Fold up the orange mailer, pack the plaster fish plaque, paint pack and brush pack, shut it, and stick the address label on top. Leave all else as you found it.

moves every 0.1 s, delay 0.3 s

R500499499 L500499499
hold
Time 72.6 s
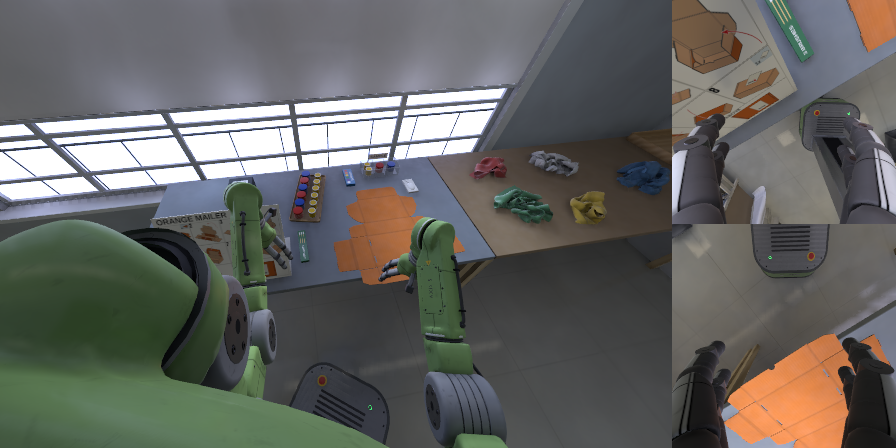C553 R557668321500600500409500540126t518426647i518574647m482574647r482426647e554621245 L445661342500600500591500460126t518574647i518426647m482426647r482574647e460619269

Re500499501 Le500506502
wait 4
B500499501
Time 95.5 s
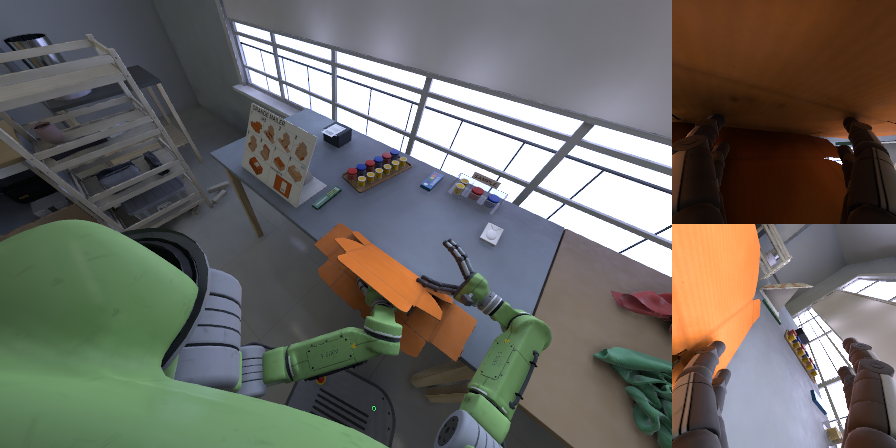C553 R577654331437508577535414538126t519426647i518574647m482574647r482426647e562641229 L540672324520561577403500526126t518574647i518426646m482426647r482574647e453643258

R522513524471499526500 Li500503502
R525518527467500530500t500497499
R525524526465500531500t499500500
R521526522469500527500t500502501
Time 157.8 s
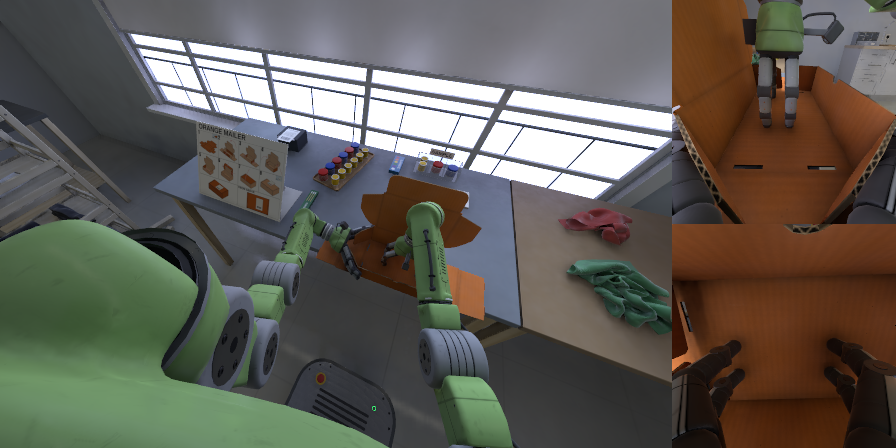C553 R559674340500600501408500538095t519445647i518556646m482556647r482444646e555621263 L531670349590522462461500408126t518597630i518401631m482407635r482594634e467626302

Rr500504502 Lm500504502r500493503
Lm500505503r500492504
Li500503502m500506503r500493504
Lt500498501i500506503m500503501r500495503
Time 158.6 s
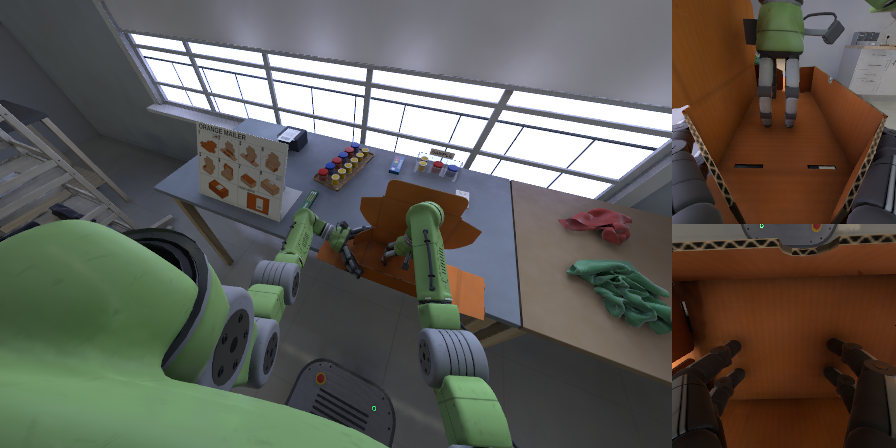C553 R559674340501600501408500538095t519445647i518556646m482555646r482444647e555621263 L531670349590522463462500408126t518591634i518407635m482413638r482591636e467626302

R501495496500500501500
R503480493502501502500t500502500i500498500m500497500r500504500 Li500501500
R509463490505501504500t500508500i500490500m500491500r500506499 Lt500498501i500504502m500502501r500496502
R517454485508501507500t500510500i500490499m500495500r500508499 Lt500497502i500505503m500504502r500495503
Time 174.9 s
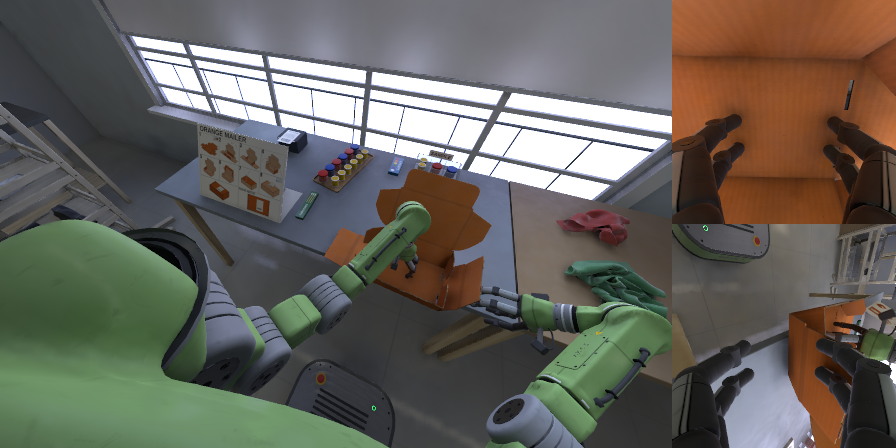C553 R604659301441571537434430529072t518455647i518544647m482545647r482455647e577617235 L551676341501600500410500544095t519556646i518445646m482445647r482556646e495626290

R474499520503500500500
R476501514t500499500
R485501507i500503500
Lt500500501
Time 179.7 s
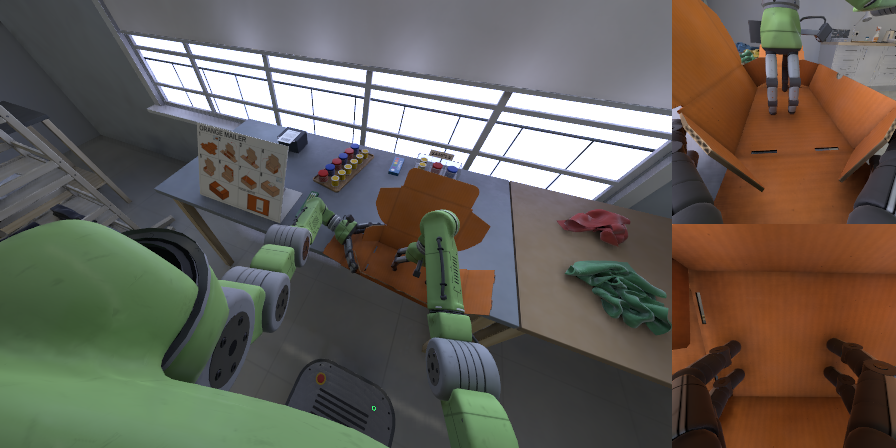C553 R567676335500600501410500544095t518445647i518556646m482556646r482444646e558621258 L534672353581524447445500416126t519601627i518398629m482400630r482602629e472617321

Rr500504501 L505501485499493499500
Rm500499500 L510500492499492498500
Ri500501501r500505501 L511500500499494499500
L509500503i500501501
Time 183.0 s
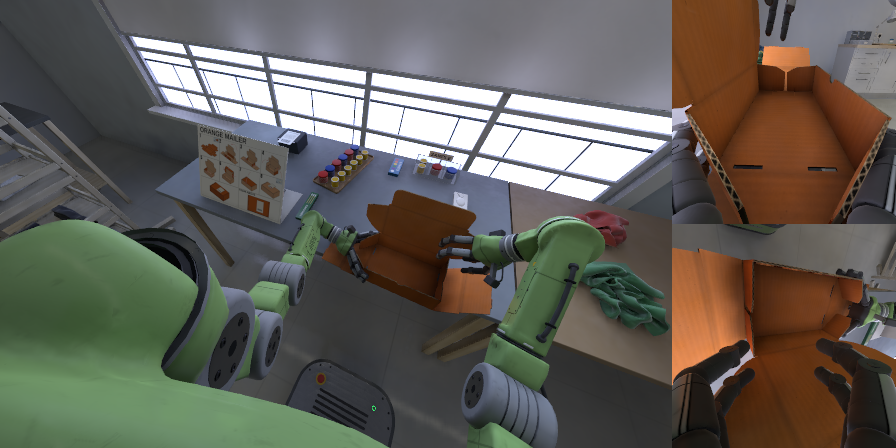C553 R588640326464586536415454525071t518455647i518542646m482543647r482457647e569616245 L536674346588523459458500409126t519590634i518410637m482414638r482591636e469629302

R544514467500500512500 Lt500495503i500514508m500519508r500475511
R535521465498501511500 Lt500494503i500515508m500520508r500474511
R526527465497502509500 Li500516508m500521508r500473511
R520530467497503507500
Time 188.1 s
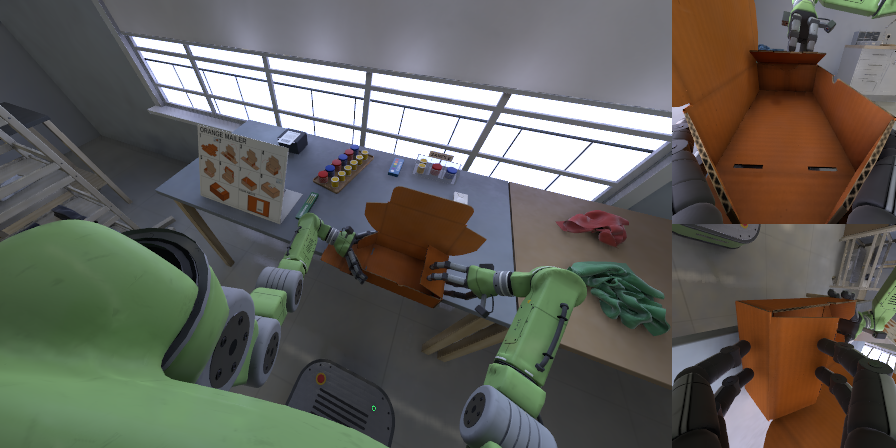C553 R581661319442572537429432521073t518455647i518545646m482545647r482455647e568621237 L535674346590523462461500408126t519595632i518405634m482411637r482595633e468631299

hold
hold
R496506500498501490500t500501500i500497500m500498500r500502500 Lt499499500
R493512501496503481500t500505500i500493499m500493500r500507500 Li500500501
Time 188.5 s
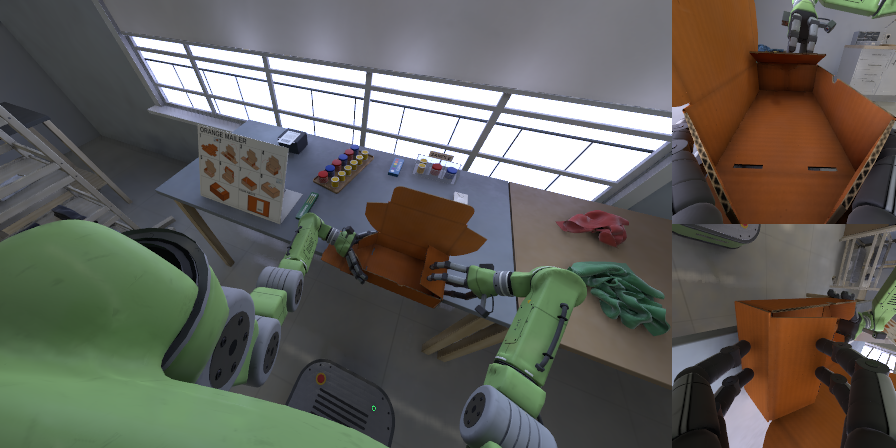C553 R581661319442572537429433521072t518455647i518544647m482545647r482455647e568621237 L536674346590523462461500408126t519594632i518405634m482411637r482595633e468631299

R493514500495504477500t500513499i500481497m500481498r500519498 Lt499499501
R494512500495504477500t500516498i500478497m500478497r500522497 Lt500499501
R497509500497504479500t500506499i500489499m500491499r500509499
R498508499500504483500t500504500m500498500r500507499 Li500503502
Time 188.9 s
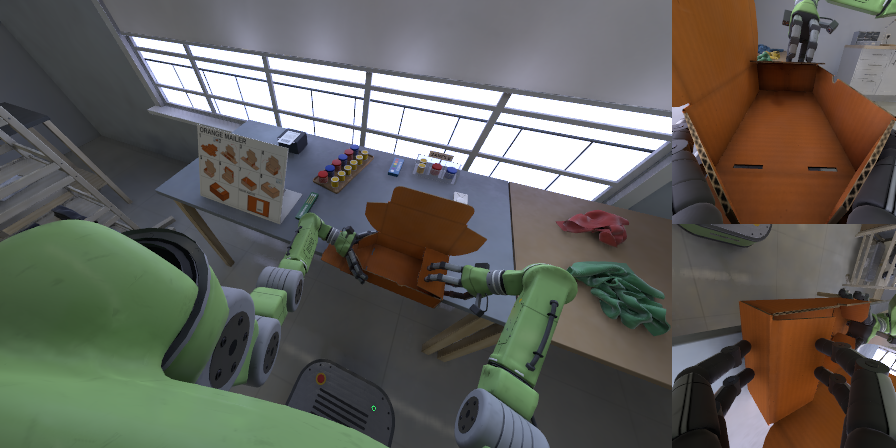C553 R580663319452580536422443524069t518457647i518542647m482543647r482457647e564622235 L535674346590523462461500408126t519594632i518404634m482411637r482595633e468631299

R499509498501503487500i500500501m500502501
R500510498502502490500i500498500r500503500 Li500503502
R502510498502501494500
R503509497
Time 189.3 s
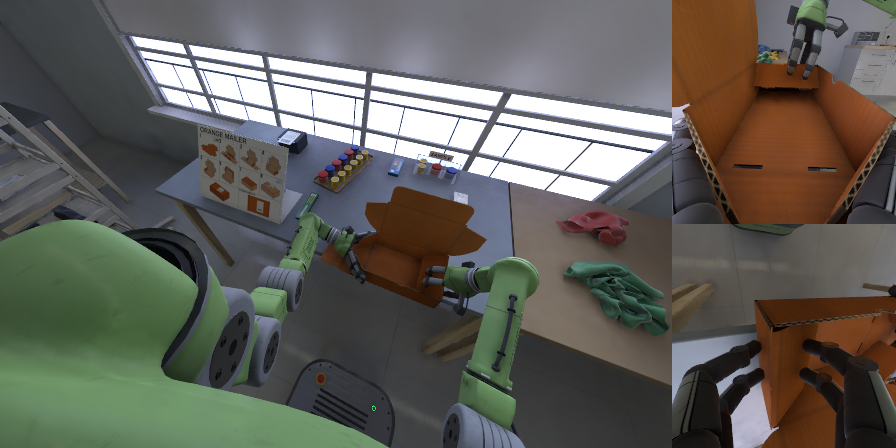C553 R580668320480592534410469531044t518468646i518529645m482526645r482469646e558625230 L535674346590523462461500408126t518594632i518403634m482411637r482595633e468631299

R504509497501500499500t500506499i500492499m500495499r500507499 Li500503501
R504509497 L500500499
R504507497t500505499i500491499m500494499r500506499 Li500502501
R504506497t500505500i500491499m500493499r500507499
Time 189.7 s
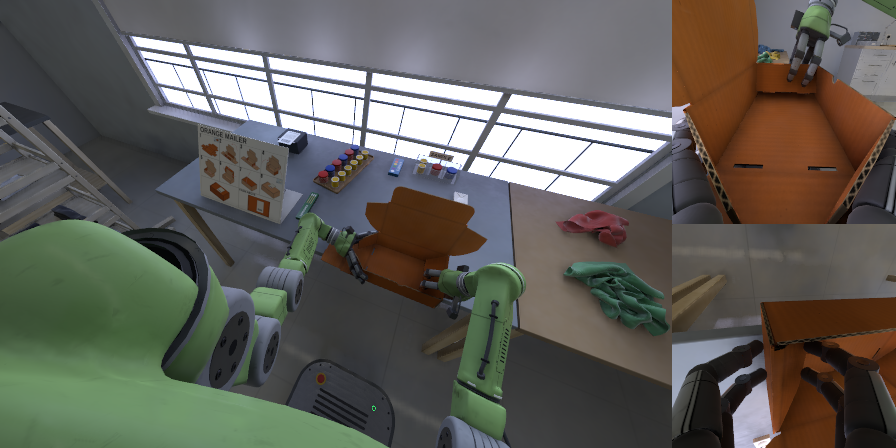C553 R581671319490592537408477532043t518470646i518529645m482527645r482472646e556628227 L536674346590523462461500408126t518594632i518404634m482411637r482595633e469631299

R504504497t500506500i500490499m500493499r500507499 Li500500501
R504503497t500506499i500489498m500492498r500508498
R503501498t500507498i500487497m500491498r500510498
R502500498t500507498i500486496m500490497r500511497 Li500500499
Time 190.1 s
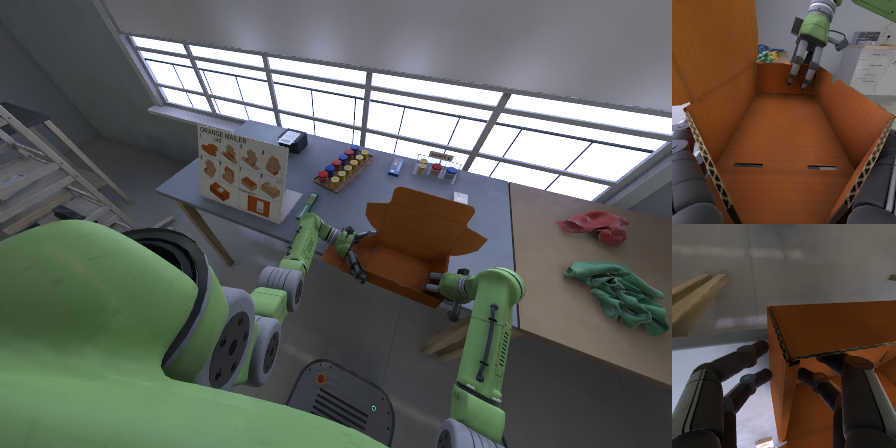C553 R582674318490592537408477532030t518477645i518523645m482521644r482479645e556629226 L536674346590523462461500408126t519594632i518406635m482411637r482595633e468631299

Rt500507498i500485496m500489497r500512497 Li500499499
R501499498t500508498i500484495m500488496r500513496 Li500499499
Rt500509497i500484495m500488496r500514495 Li500501501
R500499499t500510496i500483494m500487495r500516494 Li500504502
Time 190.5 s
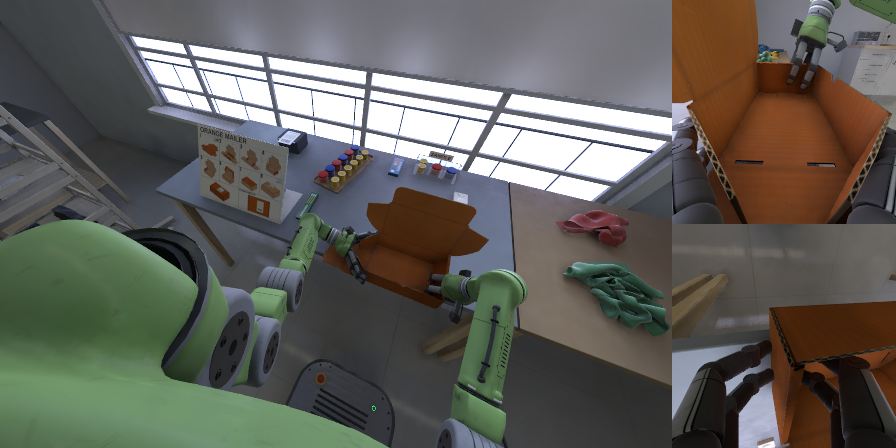C553 R583674318490592537408477532023t518481645i518521645m482517644r482481645e556629226 L536674346590523462461500408126t519593632i518406635m482411637r482595633e469631299

Rt500511496i500482493m500486495r500517493 Lt501500500i500504502
R499498500i500481493r500519493
R500497500t500512495i500480492m500484493r500520492
Rt500513495i500479492m500483493
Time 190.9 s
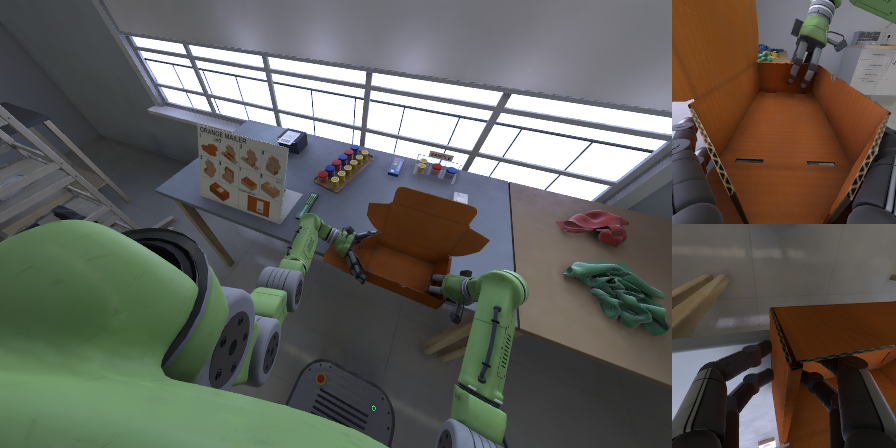C553 R583674317490592537408477533022t518481645i518519645m482516644r482481645e556629226 L536674346590523462461500408126t519593632i518407635m482411637r482595633e468631299

R500498499t500514494i500478491m500482492r500522491
Rt500515494i500477490m500481491r500523490
Ri500476489m500480490r500524489 Lt499500499
R499499499t500516493i500474488m500478490r500525488
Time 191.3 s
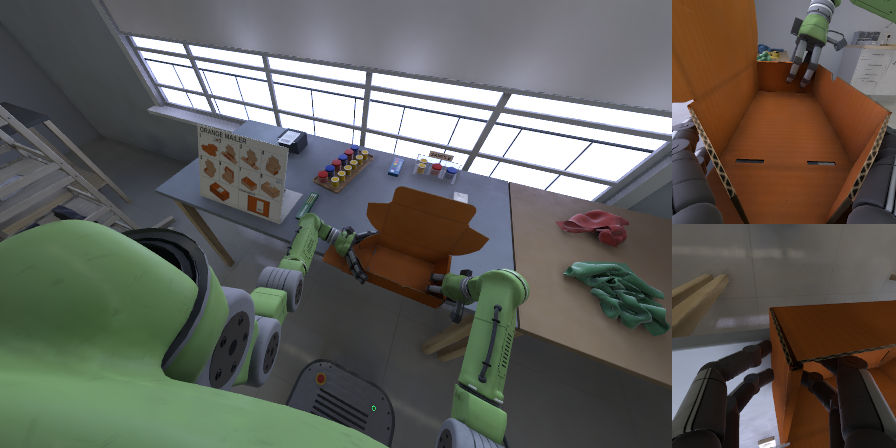C553 R584674318490592537408477533021t518481645i518519645m482516644r482482645e556629226 L536674346590523462461500408126t519594632i518409637m482411637r482595633e468631299

Lt499500500
R500500499t500518492i500473487m500476489r500527487
Ri500472487m500476488r500528486
R500501499t500518491r500528485
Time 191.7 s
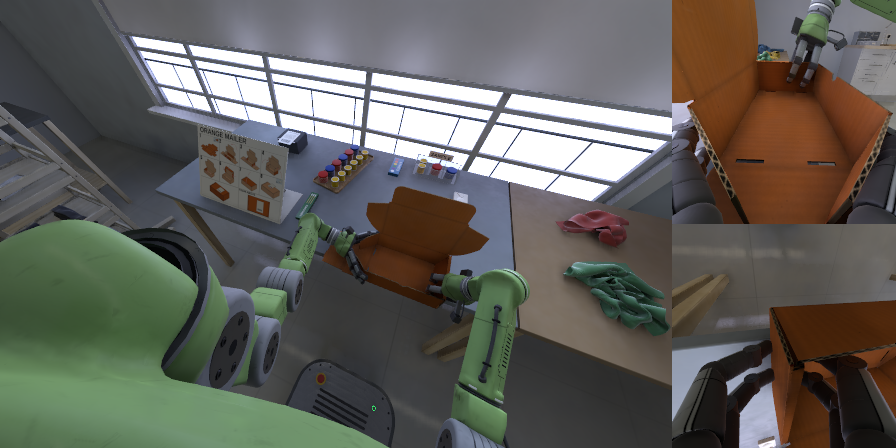C553 R583673318490592537408477533020t518482645i518518645m482515644r482482645e556629226 L536674346590523462461500408126t519594631i518409637m482411637r482595633e468631299

Ri500478490m500480490
Rt500514493i500486493m500484492r500524487 Li500501501
Rt500513494i500485493r500523488
Lt501499501
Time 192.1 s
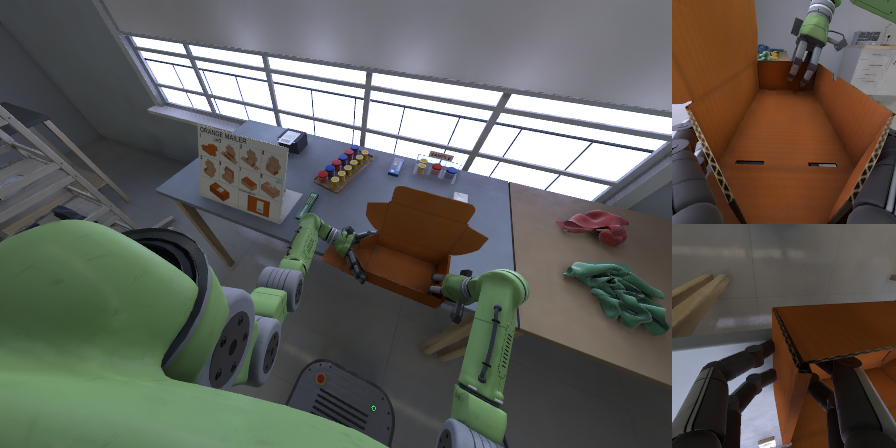C553 R584674318490592537408477533005t518487643i518508641m482508641r482487643e556629226 L535674346590523462461500408126t518594632i518408636m482411637r482595633e468631299

Li500503502
hold
L499499499501500500500t500502499i500496497m500496498r500498501
L493498501501501501500t499497502i500503501m500507503r500493504
L486497505502502503500i500504502m500507504
L476496510503501505500t500496503i500506503m500509505r500493504
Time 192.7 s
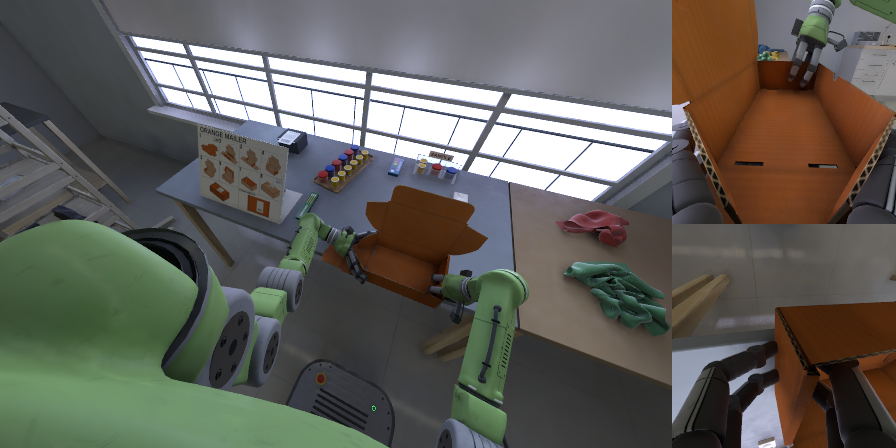C553 R584674317490592537408477533004t518488643i518508642m482509641r482488643e556629226 L535674346590523462461500408126t519594632i518408636m482411637r482595634e468631299

R500500499 L471496512503501506500t500495504i500507504m500509505r500492504
R499503499 L475497510502500506500t500494504i500508504m500509505r500491504
R499505499 L483498507502500505500t500493504i500509504m500510504r500491504
R500507499 L491499502t500500501i500502502m500496499r500501501
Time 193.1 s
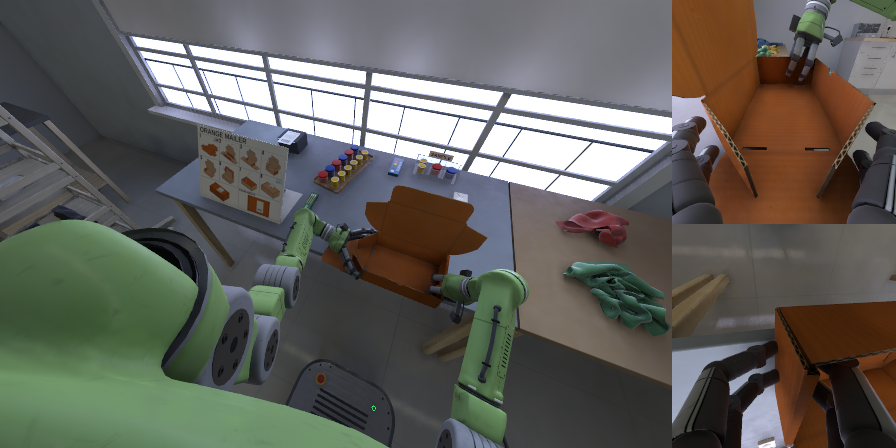C553 R583674318490592537408477532004t518488643i518509642m482509642r482488643e556629226 L528674349588528462460500408126t519591634i518412637m482418641r482587638e467630300

R500508499 L496498501t500497504i500504504m500499501r500499503
R500509499m500482491 Lt500493506i500506505m500504502r500495504
Ri500484492 L499499501500500501500t500489507i500510505m500508503r500490505
Rt500511495 L499499501t500487505i500512503m500509502r500489503
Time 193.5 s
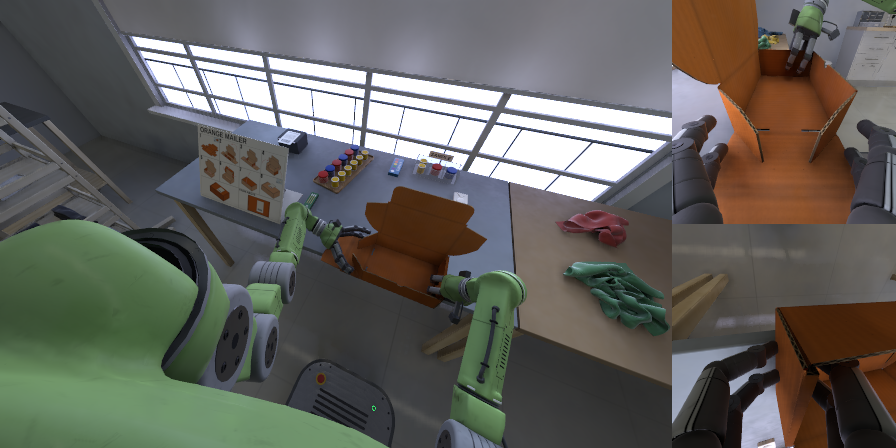C553 R584675318490592538408477532004t518488642i518509642m482509642r482489642e556629226 L522673352586534462460500408126t519586638i518418641m482423644r482581641e464628302

L499499501t500489503i500504501r500491502
Lt500493501i500505500
Lt500498500i500502501m500503501r500497501
Lt500499502i500516502m500515502r500485502
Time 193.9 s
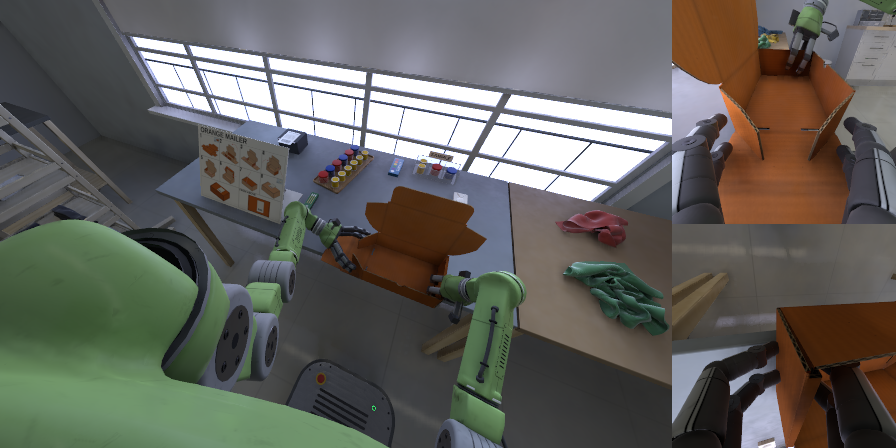C553 R584676318491592538408477532004t518489642i518509642m482510642r482490642e556630227 L521673353586534462460500408126t519572646i518430647m482431647r482571646e464627303

Lt500502500i500502500m500502500r500498500
Lt500497499i500501499m500500499r500499499
hold
Lt500495499i500500499
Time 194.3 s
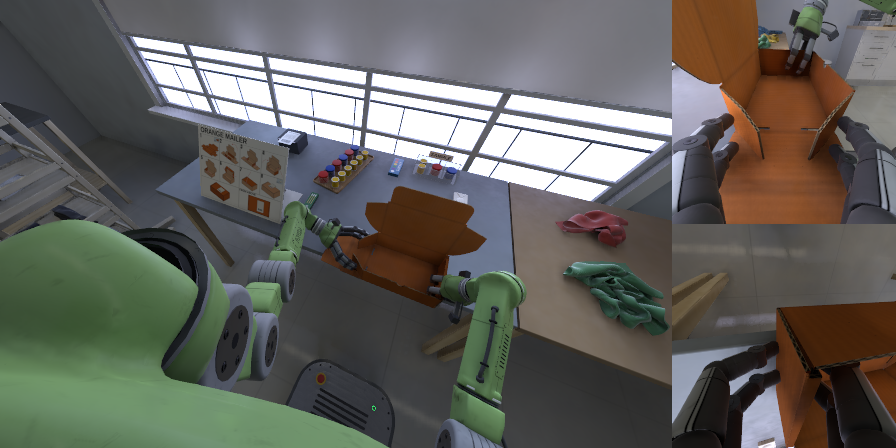C553 R584676318491592538408477532004t518489642i518509642m482510642r482490642e556629227 L521673353586534462460500408113t518568648i518439648m482441648r482560648e464627303

Lt500492502i500512502m500512502r500488502
Lt500498500i500501500m500501500r500498500
Lt500498500i500499500m500499500
Lt500495500i500506500m500505500r500495500
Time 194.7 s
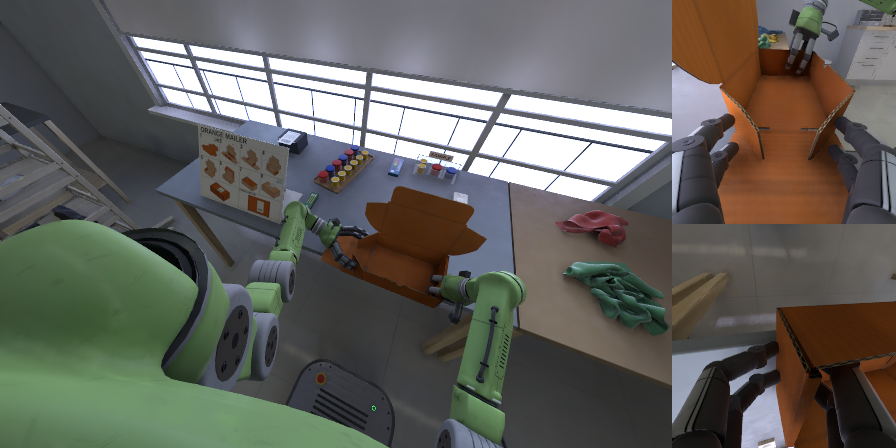C553 R584676318491592538408477532004t518489642i518509642m482510642r482490642e556629227 L521673353586534462460500408110t518564646i518438647m482438647r482562647e464627303

Lt500493501i500510501m500510501r500491501
Li500509500m500508500
Lt500495500i500507500m500506500r500494500
Lt500495499m500504499r500495499
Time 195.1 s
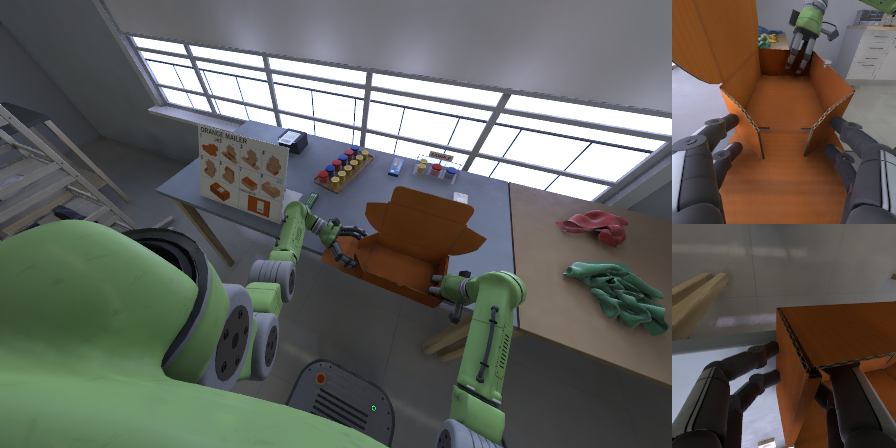C553 R584676318491592538408477532004t518489642i518509642m482510642r482490642e556629227 L521673353586534462460500408099t518558647i518443648m482444648r482556648e464627303

Lt500495499i500505499m500505499r500495499
Lt500494499i500507499m500506499r500495499
Lt500493500i500508499m500507499r500494499
Lt500493500i500507500m500506500r500494500
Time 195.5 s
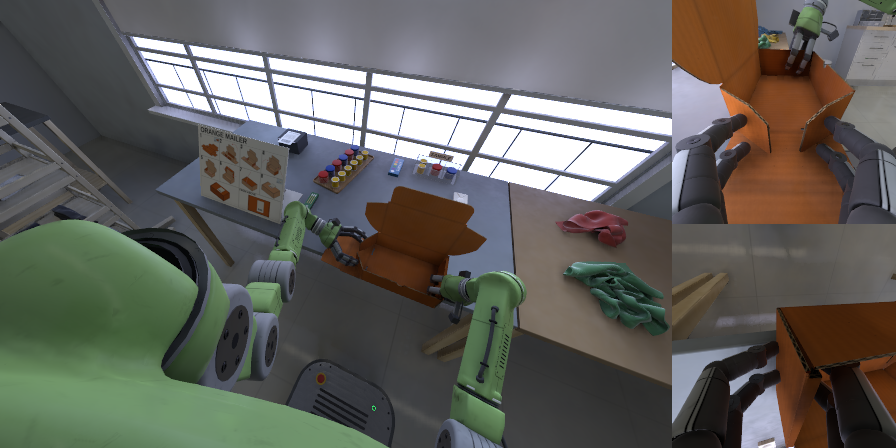C553 R584676318491592538408477532004t518489642i518509642m482510642r482490642e556629227 L521673353586534462460500408085t518552647i518451648m482453648r482547648e464627303

Lt500497500i500502500m500501500r500498500
Lt500502500i500496500m500495500r500505500
Lt500505500i500493500m500491500r500509500
Li500493500m500492500
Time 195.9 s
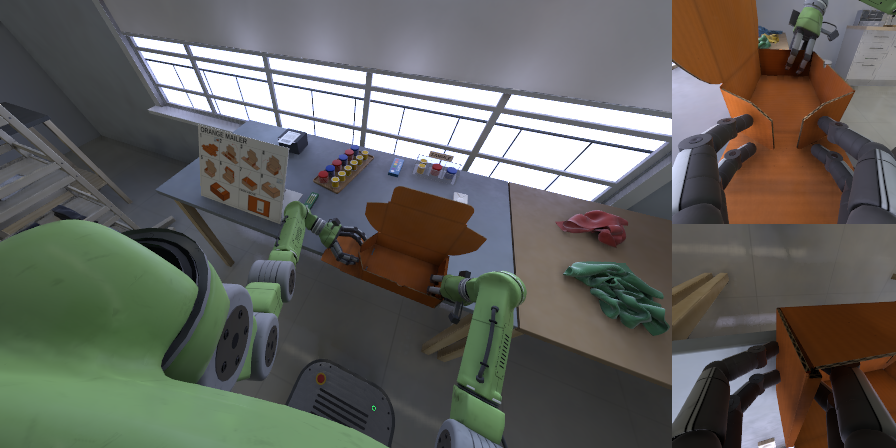C553 R584676318491592538408477532004t518489642i518509642m482510642r482490642e556629227 L521673353586534462460500408071t518545647i518458647m482460647r482540647e464627303

hold
hold
hold
Rt500510496i500483492m500480490
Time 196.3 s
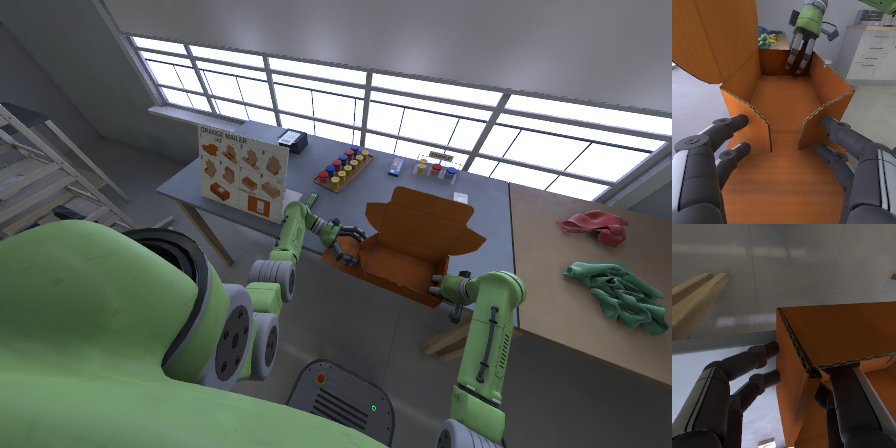C553 R584676318491592538408477532004t518489642i518509642m482510642r482490642e556629227 L521673353586534462460500408081t518549647i518452647m482452647r482548647e464627303

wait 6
L501500500
hold
hold
hold
L505500496t500499500i500505500m500505500r500495500
L511500493
L517500491i500499500m500505500
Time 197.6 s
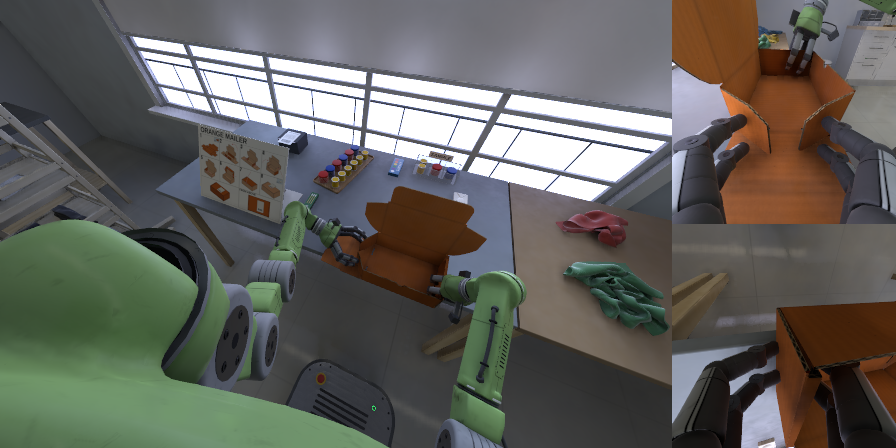C553 R584676318491592538408477532004t518489642i518509642m482510642r482490642e556629227 L521673353586534462460500408083t518549647i518451647m482451647r482549647e464627303

L520500490t500495500i500506500m500506500r500495500
L523500489t500484499i500521498m500520498r500480498
L526500488t500475496i500535493m500532493r500468493
L527500488t500485498i500520496m500518496r500481496
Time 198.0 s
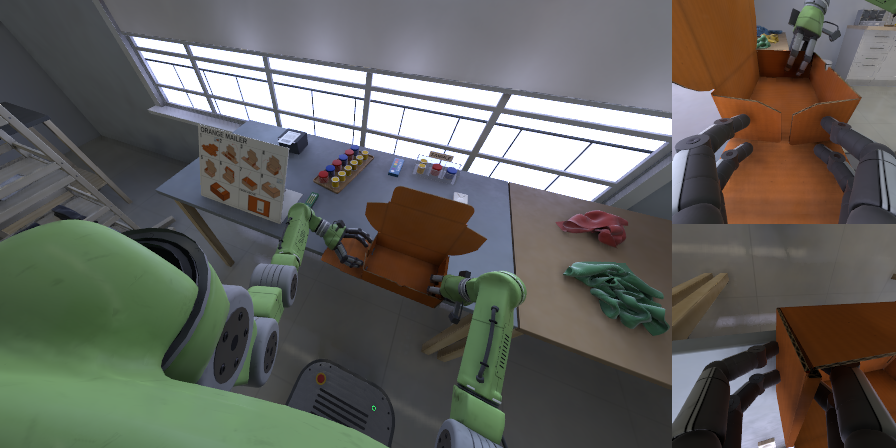C553 R584676318491592538408478532004t518489642i518509642m482510642r482490642e556629227 L526673350586534462460500408078t518548647i518454647m482456647r482544647e466628301

L525500489t500498500i500503500m500503500r500497500
L522500490t500509502i500488503m500488503r500512503
L519500491t500504502i500490503m500491503r500509503
L514500494t500507501i500486502m500487502r500513502
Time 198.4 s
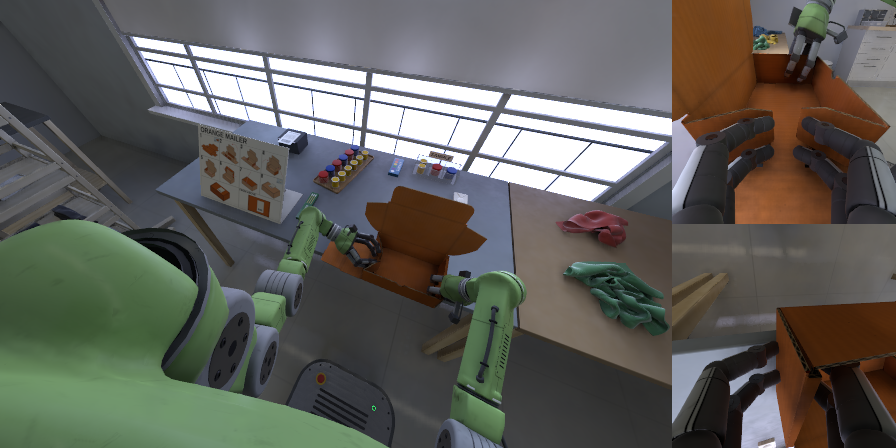C553 R584676318491592538408477532004t518489642i518509642m482510642r482490642e556629227 L536673346586534462460500408029t518526644i518482642m482481642r482519642e469630297

L509500496t500511501i500483502m500485502r500515502
L504500498t500519501i500476501m500482501r500519501
Lt500523499i500473499m500482500r500518500
Lt500520499i500477498
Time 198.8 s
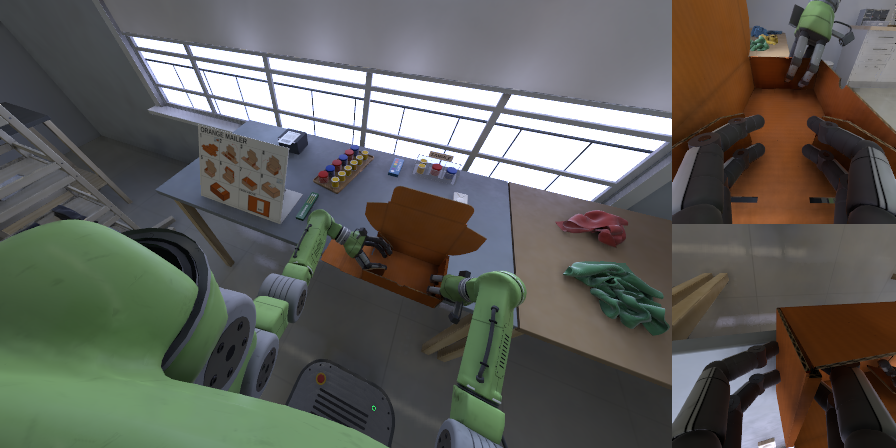C553 R584676318491592538408477532004t518489642i518509642m482510642r482490642e556629227 L543673343586535462460500408051t518534646i518468646m482467646r482532646e471631295

Lt500513498i500484497
Li500491498m500498500
R499507498 Lt500493501i500498500m500503500r500497500
R499504498 L498500501t500489501i500509501m500505500r500495500
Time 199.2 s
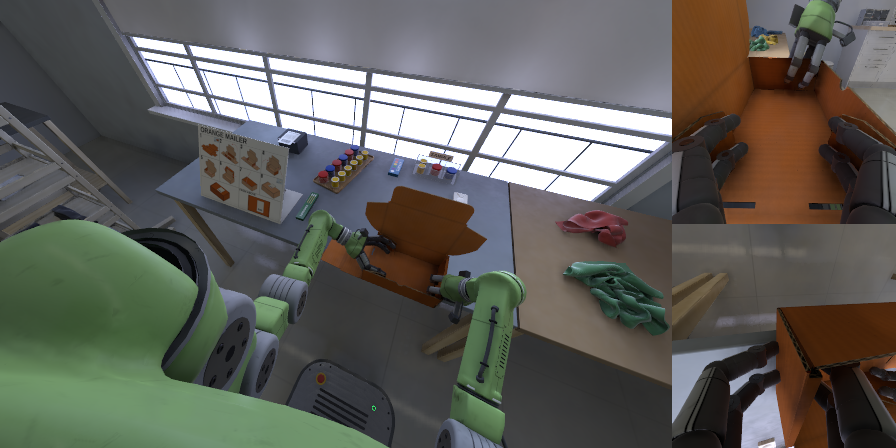C553 R584676318491592538408477532004t518489642i518509642m482510642r482490642e556629227 L544673342586534462460500408102t518559646i518441646m482448647r482552647e471631294

R499501498t500507497i500486493m500484492r500516492 L494500503t500487501i500514501m500507500r500493500
R499501499t500502499i500495498m500494498r500506498 L490500504t500490500i500513500
Rt500499500i500501500m500501500r500499500 L486499505t500494500i500511500m500505500r500495500
L480499508t500496500i500505500m500505500r500495500
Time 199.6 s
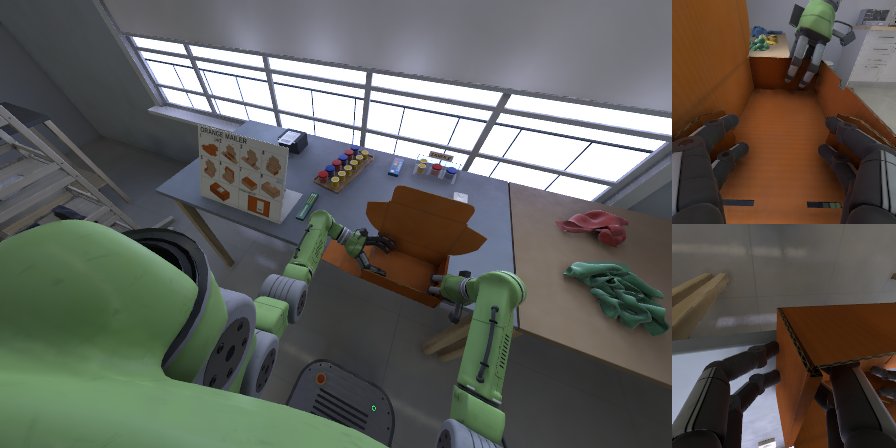C553 R584675318491592537408477533004t518489642i518510642m482510642r482489642e556629226 L543673343586534462460500408091t518552647i518445647m482451647r482549647e471631294

Rt500499500i500501500m500501500r500499500 L475500510t500503500i500506500m500507500r500494500
Rt500498500i500502500m500502500r500498500 L470500512t500492500i500518498m500519498r500481498
R500500499t500498500i500502500m500502500 L467499513501500501500t500484498i500523496m500523496r500477496
Rt500498500r500498500 L465493515505501505500t500489498i500511498m500511498r500489498
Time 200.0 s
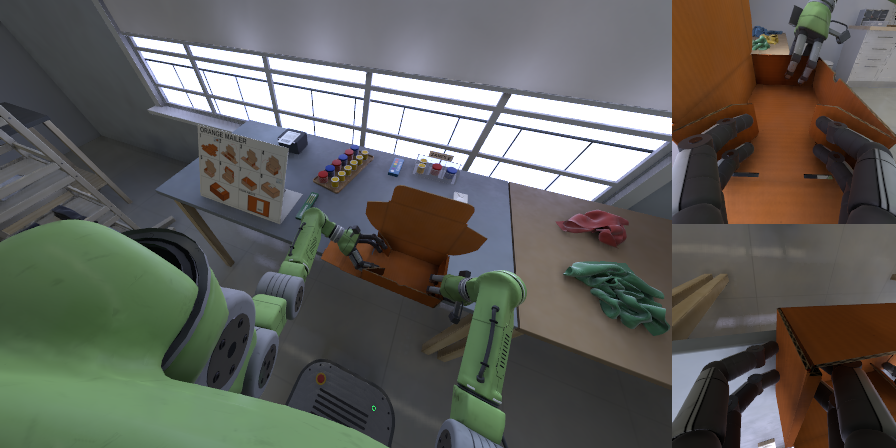C553 R583675318490592537408477532008t518487642i518511643m482511642r482487642e556629226 L536673346586534463460500408069t518543647i518458647m482457647r482543647e469630295

Rt500499500i500502500m500502500 L465489513511502509500t500508501i500484502m500484502r500516502
Rt500496502i500506502m500506502r500496502 L472486509517505508500t500514502i500479503m500479503r500521503
Rt500494503i500508503m500508503r500494503 L482487503521507506500t500511501
Rt500494503i500507503m500507503r500493503 L489488500524509504500i500493500
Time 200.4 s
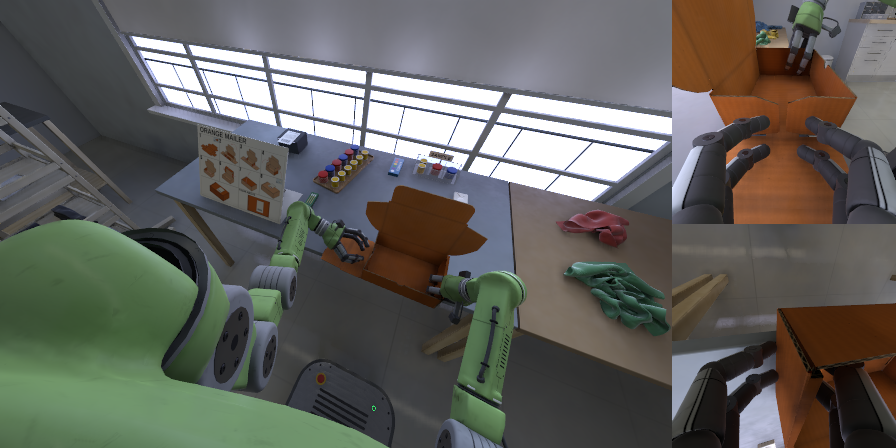C553 R584676318490592537408477532012t518485642i518513643m482513642r482485642e556629226 L522671351584540464460503409040t518531645i518475644m482475644r482525644e465628299

R500500499t500495502i500505502m500505502r500495502 L491488498525509503500
L491488498525509502500
Rm500502501r500498501 L490488498524509502500
Ri500501500 L489490498524510502500
